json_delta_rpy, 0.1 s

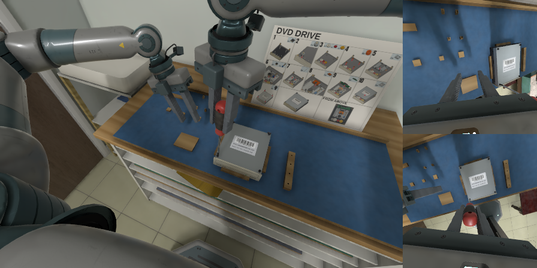R 415 102 199, -1 -1 -100, -43 -90 1, 33. L 506 238 79, -1 -40 -92, -2 -92 40, 50. Camera 125 32 509, 59 25 -77, 39 -92 0

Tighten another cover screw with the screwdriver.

{"right": {"position": {"x": 0.4, "y": 0.6, "z": 0.0}, "rotation": {"roll": -0.1, "pitch": 0.1, "yaw": -12.6}, "grip": 0.18}}
